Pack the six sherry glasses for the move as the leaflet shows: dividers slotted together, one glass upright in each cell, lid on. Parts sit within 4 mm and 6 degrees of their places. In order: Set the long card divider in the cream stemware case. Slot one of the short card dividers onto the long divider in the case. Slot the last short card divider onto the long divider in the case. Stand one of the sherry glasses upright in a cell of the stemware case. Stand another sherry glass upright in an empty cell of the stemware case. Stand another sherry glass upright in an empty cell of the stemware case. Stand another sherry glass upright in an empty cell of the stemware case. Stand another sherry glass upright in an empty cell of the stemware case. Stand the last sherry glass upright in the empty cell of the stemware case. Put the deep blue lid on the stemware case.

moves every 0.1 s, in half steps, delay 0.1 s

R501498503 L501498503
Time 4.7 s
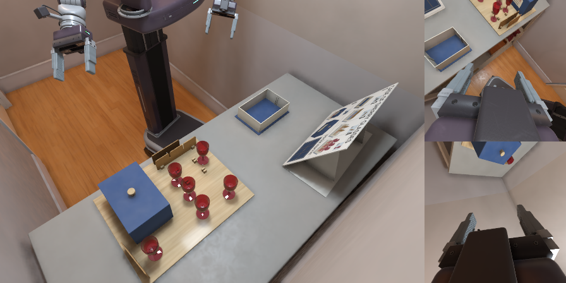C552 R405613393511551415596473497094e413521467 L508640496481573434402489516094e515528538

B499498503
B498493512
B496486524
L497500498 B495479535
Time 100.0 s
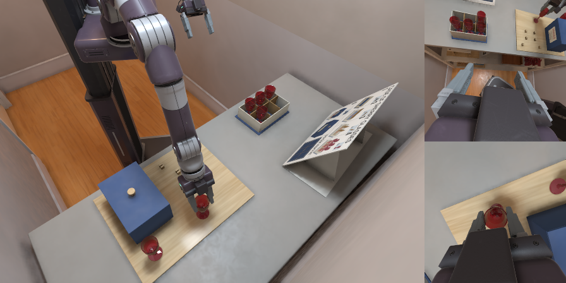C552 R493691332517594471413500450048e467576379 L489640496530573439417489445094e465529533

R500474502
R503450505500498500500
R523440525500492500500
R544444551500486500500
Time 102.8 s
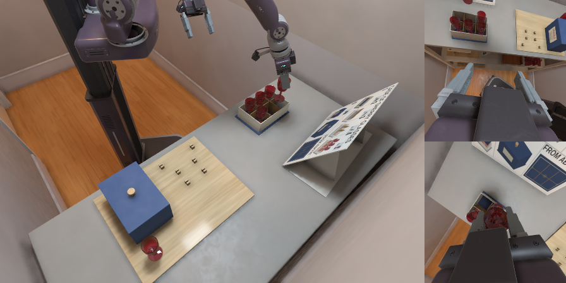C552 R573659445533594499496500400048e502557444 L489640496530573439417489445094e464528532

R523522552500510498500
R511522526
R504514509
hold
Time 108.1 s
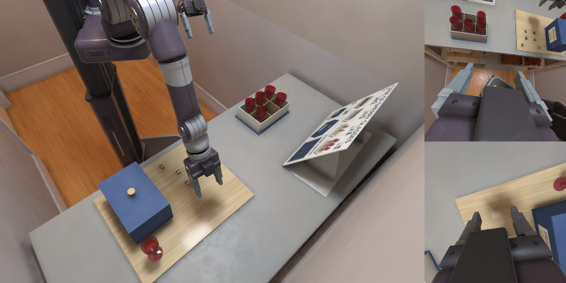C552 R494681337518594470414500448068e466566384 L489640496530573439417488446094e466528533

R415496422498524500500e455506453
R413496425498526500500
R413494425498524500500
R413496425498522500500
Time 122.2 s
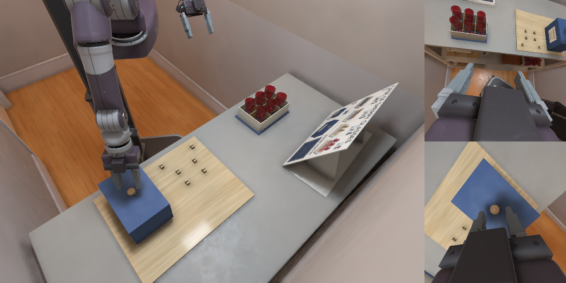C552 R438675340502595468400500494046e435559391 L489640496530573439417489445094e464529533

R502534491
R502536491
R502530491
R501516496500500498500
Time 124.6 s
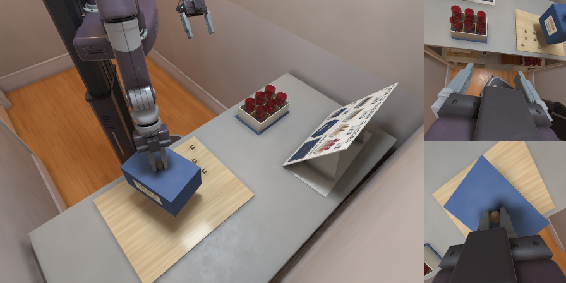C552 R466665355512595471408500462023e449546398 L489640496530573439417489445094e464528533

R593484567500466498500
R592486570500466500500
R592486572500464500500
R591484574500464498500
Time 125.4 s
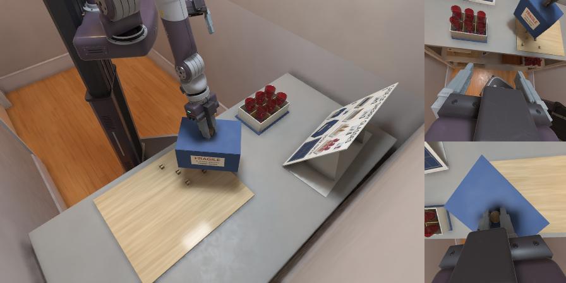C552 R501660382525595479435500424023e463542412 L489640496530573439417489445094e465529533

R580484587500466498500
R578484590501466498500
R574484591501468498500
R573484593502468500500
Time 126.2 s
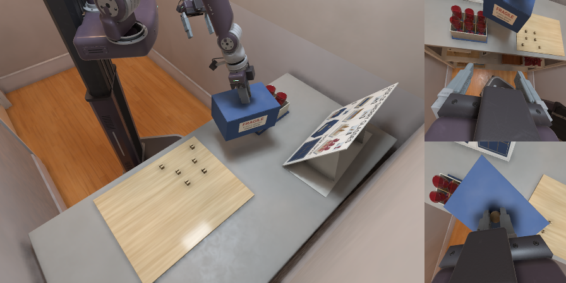C552 R533654417531595493477500403023e478540429 L489640496530573439417489445094e465528533

R563482585501476498500
R558482582501478498500
R558486584502478500500
R559490588502478500500
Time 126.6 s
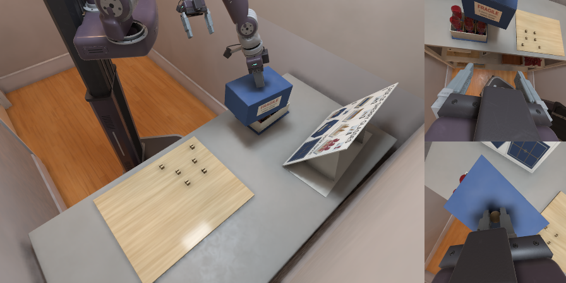C552 R546651435532595498494500400023e483541437 L489640496530573439417489445094e464528533

R558498584501480498500
R552510576501484498500
R536520553501490498500
R517522529500494498500
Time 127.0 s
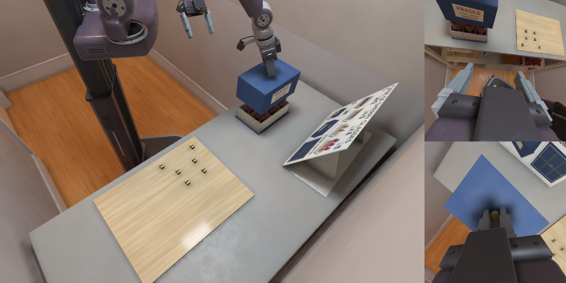C552 R559653451532595502507500400023e491547445 L489640497530573439417489445094e464528533

R507514511
hold
R498498500
hold
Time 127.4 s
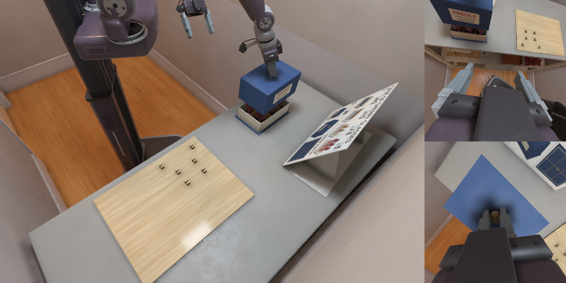C552 R560656453532595503509500400023e493551447 L489640496530573439417489445094e464528533

hold
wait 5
R496496499
hold
hold
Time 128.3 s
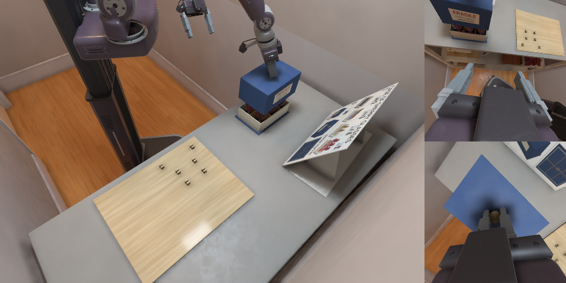C552 R560656453532595503509500400023e493551447 L489640497530573439417488445094e464528533

R501512498501500504500
R507528496501500506500
R509536496502502508500
R509536496502502508500
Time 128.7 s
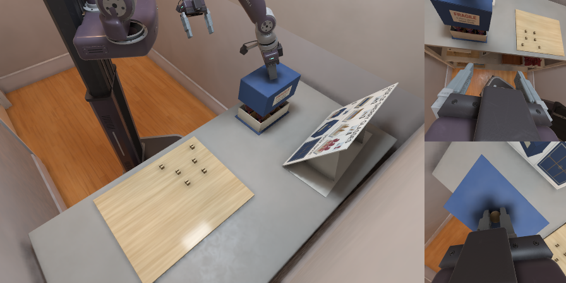C552 R561660452529596503509501400023e497556446 L489640497530573439417489445094e464528533

R504532499
R498524500
R496516501
R496510499
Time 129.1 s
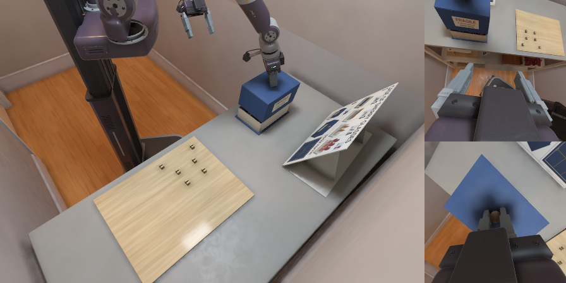C552 R563667452526596504508502400023e499562446 L489640496530573439417488445094e464528533

R492508500
R490504500
R488504503500500498500
R490506502499500494500
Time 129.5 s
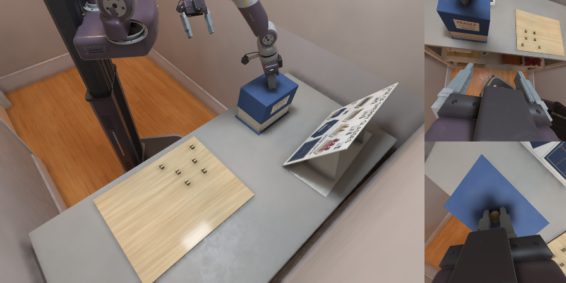C552 R561670452526596504508502400023e499563446 L489640497530573439417488445094e464528533

R490510502499500494500
R492508502499500494500
R494504501
hold
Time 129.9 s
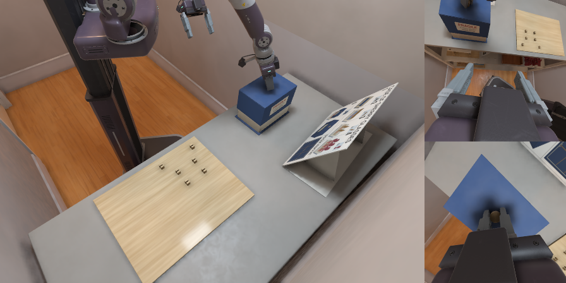C552 R560672452531595503508500400023e498563447 L489640497530573439417488445094e464528533

hold
R500512500
R502530501500500498500
R502540501
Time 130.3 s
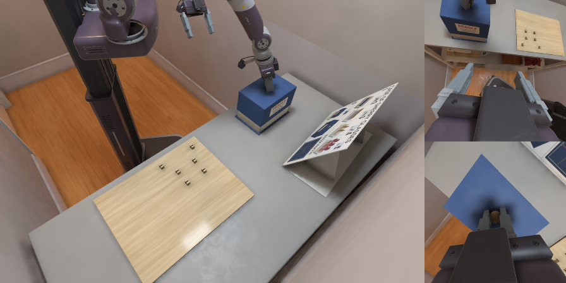C552 R560676453531595502508500400023e499566447 L489640497530573439417489445094e464528533

R500542500
R498536500
R496526501
R496510501
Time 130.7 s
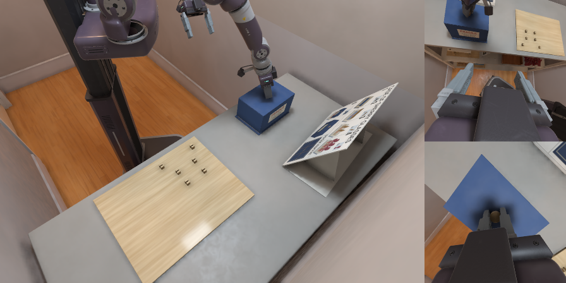C552 R561684453531595502508500400023e500574447 L489640497530573439417488445094e464528533

R496502501500500500517
hold
hold
hold
R498496499
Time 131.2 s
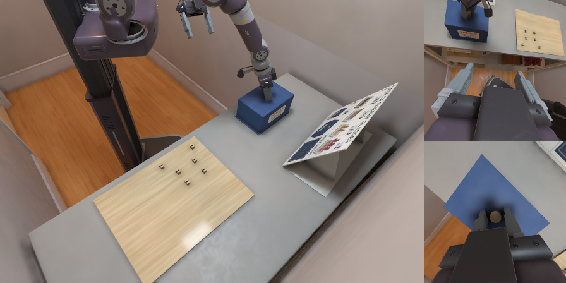C552 R561685453531595502508500400040e500574448 L489640497530573439417488445094e464528533

R498478499
R494454500
R484432500
R469418500500500500530
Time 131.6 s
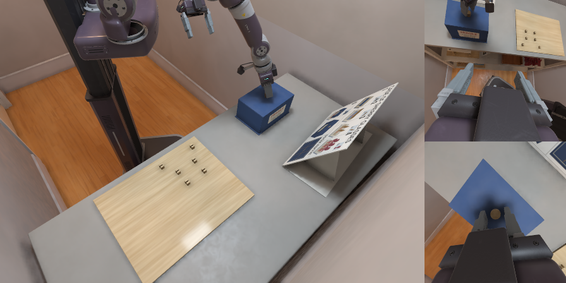C552 R560678452531595502508500400040e500570447 L489640496530573439417488445094e464528533

R458418498
R453428495
R462446495
R473464499
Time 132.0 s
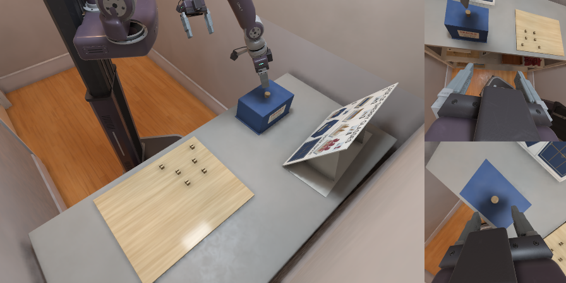C552 R551661452532595502508500400070e491550446 L489640497530573439417488446094e465529533

R485482500
hold
R498498500
hold
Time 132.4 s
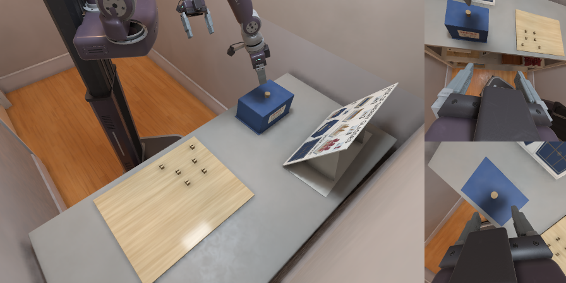C552 R549659452531595502508500400070e489548446 L489640497530573439417488445094e465529533

hold
hold
hold
hold
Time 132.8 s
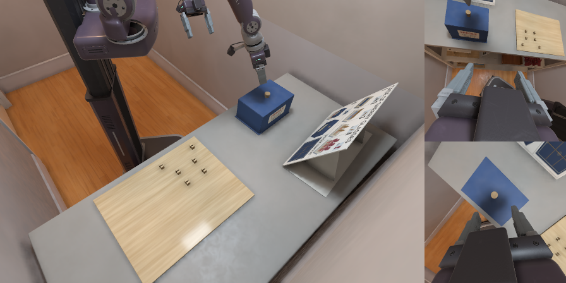C552 R549659452531595502508500400070e489548446 L489640497530573439417488445094e464528533

hold
hold
hold
hold
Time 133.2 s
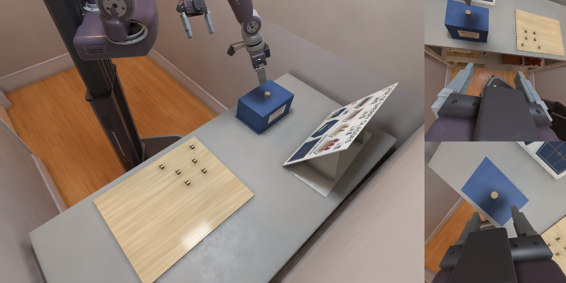C552 R549659452531595502508500400070e489548446 L489640497530573439417488445094e465528533

done
